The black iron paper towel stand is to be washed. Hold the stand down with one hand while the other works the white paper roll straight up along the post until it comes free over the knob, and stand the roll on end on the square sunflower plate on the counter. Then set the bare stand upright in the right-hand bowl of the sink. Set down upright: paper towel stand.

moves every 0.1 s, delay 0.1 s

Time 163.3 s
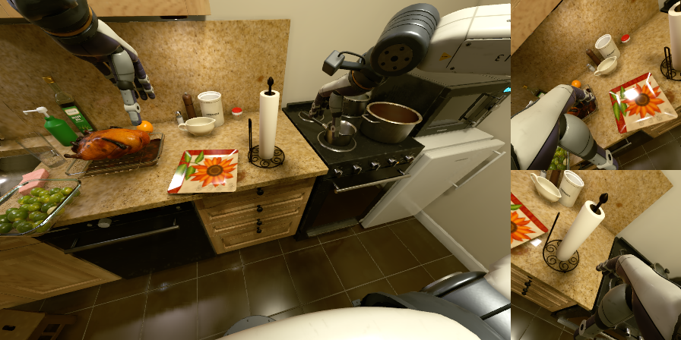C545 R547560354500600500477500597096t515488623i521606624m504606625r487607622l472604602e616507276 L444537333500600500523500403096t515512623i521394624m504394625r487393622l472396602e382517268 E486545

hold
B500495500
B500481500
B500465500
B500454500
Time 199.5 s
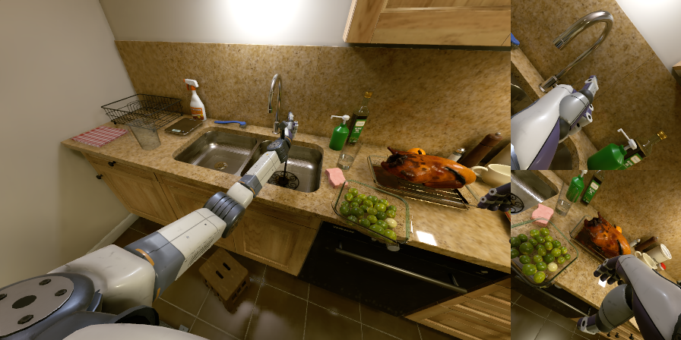C540 R625576297500600500536500593074t515502625i521591626m504591626r488592622l472593608e630527191 L556586429591494540541506409000t554400578i523457558m504457553r488458547l471457550e478599319 E520540

Le498498502
hold
hold
hold
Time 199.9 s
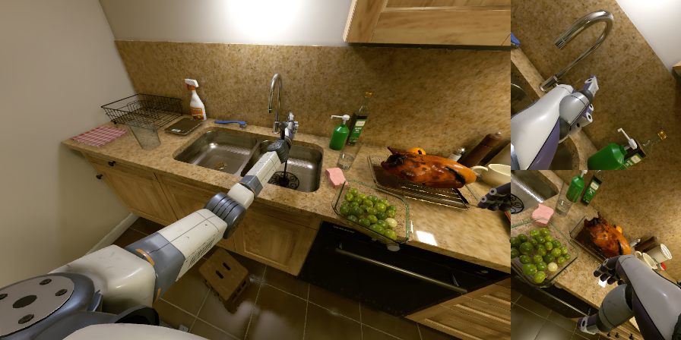C540 R625576297500600500536500593074t515502625i521591626m504591626r488592622l472593608e630527191 L556586428591494540541506409000t554400578i523457558m504457553r488458547l471457550e478599319 E520540

L501501500
L501503500
L501505500
L501504501
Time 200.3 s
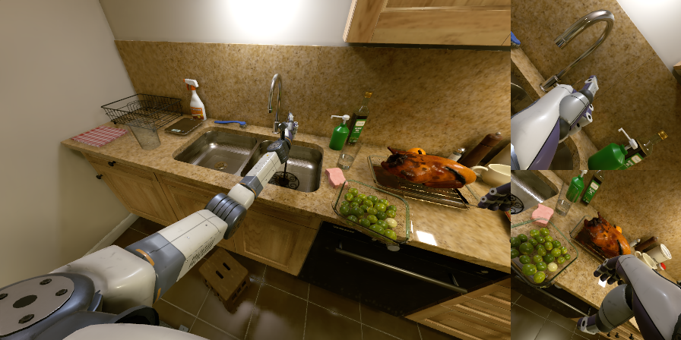C540 R625576297500600500536500593074t515502625i521591626m504591626r488592622l472593608e630527191 L556587429591494540541506409000t554400578i523457558m504457553r488458547l471457550e479600318 E520540

L501505501
L501507501
L500509501
L499499501
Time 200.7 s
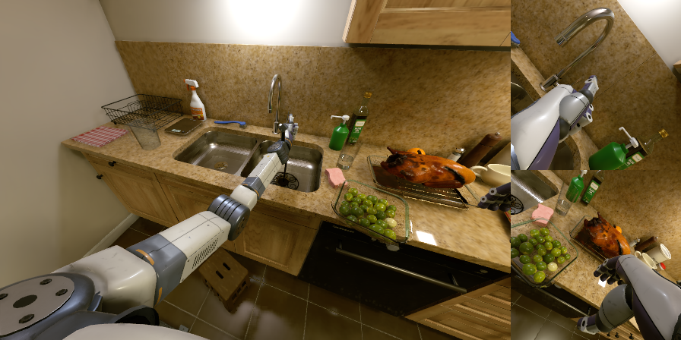C540 R625576297500600500536500593074t515502625i521591626m504591626r488592622l472593608e630527192 L557588429591495540541507409000t554400578i523457558m505457553r488458547l471457550e482599318 E520540

hold
hold
hold
hold
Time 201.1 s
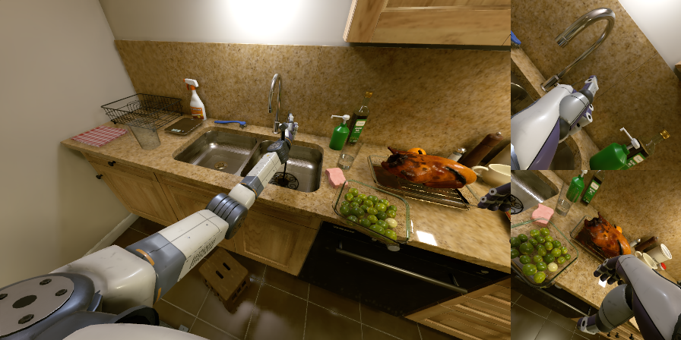C540 R625576297500600500536500593074t515502625i521591626m504591626r488592622l472593608e630527191 L557587429591495541541506409000t554400578i523457558m505457553r488458547l471457550e480599318 E520540

hold
L501500500500500499500t501501500i499500502m501500502r500501502l500501502
Lt505502501i499497522m501499524r501502523l501500517
Lt508504502i499476542m500480548r501488546l499485535
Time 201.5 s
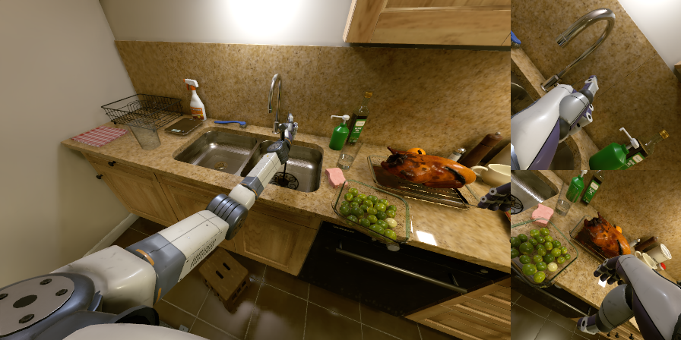C540 R626576297500600500536500593074t515502625i521591626m504591626r488592622l472593608e630527191 L557587429591494541541505409000t554400578i523458560m505458555r488459548l471458551e481600317 E520540

Lt508503501i500466540m500458551r499466552l497476534
Lt506503501l496475522
Li501485506
Li501492502m500492501r499489503l499494502
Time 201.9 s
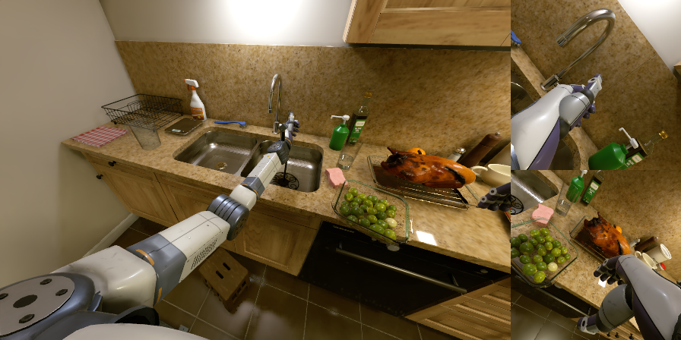C540 R626576297500600500536500593074t515502625i521591626m504591626r488592622l472593608e630527192 L557587429591494541541506409000t563404580i523426604m505421611r487430604l469435590e481600318 E520540

Lr500493501
L495500501
L486500502i500499500
L475501503
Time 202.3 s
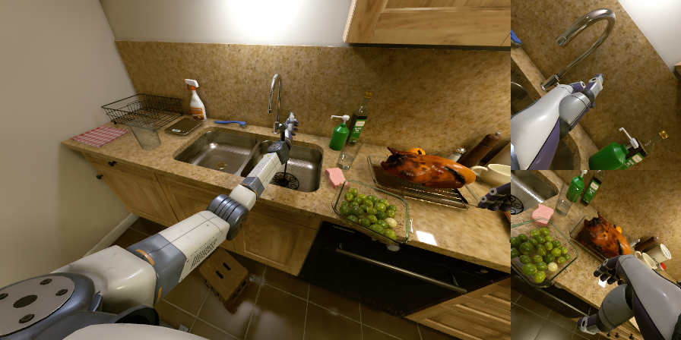C540 R625576297500600500536500593074t515502625i521591626m504591626r488592622l472593608e630527192 L555587429591494541541506409000t564404580i523420605m505416611r487422605l468432591e477600319 E520540

L467501502
L462500500
L462499497501500500500
L466493487e457512497
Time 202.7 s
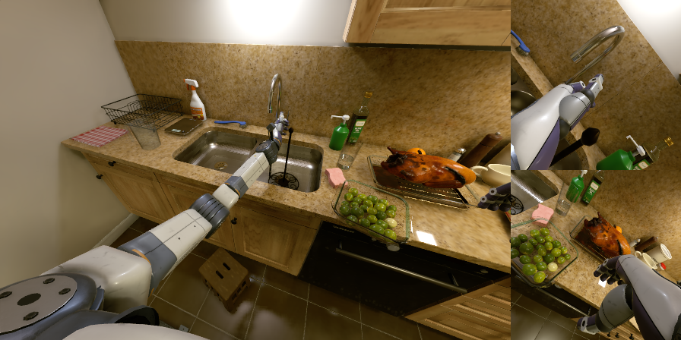C540 R626576297500600500536500593074t515502625i521591626m504591626r488592622l472593608e630527191 L541587430591494541541506409000t564404580i523420605m505416611r487421605l468432591e459604322 E520540

L470486473
L474480462
L475479457
L476478456
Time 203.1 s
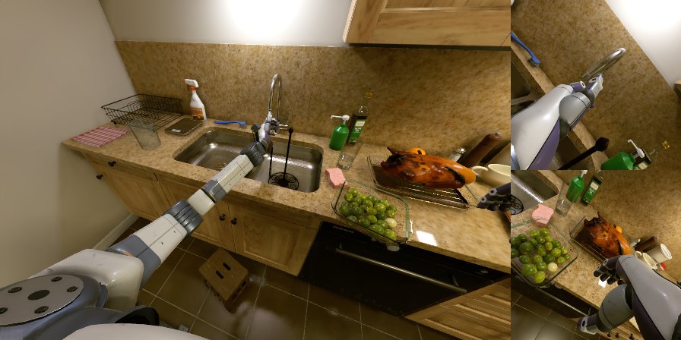C540 R625576297500600500536500593074t515502625i521591626m504591626r488592622l472593608e630527192 L529582418591494541542506409000t564404580i523420605m505416611r487421605l468432591e438609318 E520540

L477478457e456500490
L480480463e462497492
L484485472
L490490483
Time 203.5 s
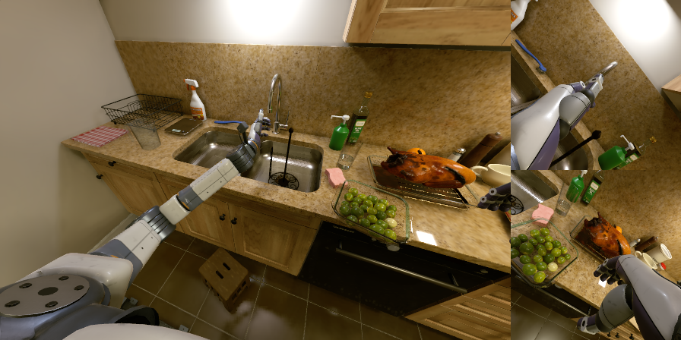C540 R625576297500600500536500593074t515502625i521591626m504591626r488592622l472593608e630527192 L520573401591494541541506409000t564404580i523420605m505416611r487421605l468432591e423609315 E520540

L496495493
hold
hold
hold
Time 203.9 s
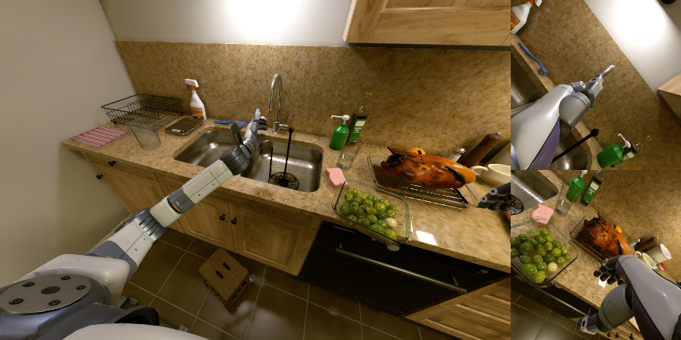C540 R625576297500600500536500593074t515502625i521591626m504591626r488592622l472593608e630527192 L518572398591494541541506409000t564404580i523420605m505416611r487421605l468432591e422609314 E520540

hold
hold
L499499501
hold
hold
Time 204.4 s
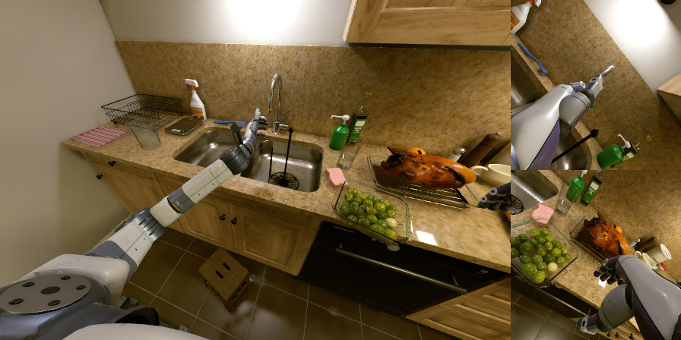C540 R625576297500600500536500593074t515502625i521591626m504591626r488592622l472593608e630527192 L518571399591494541541506409000t564404580i523420605m505416611r487421605l468432591e422608314 E520540

hold
hold
hold
hold
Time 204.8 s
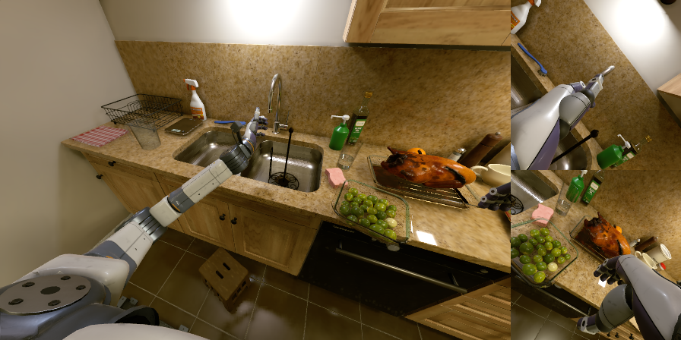C540 R625576297500600500536500593074t515502625i521591626m504591626r488592622l472593608e630527192 L518571399591494541541506409000t564404580i523420605m505416611r487421605l468432591e422608314 E520540

hold
hold
hold
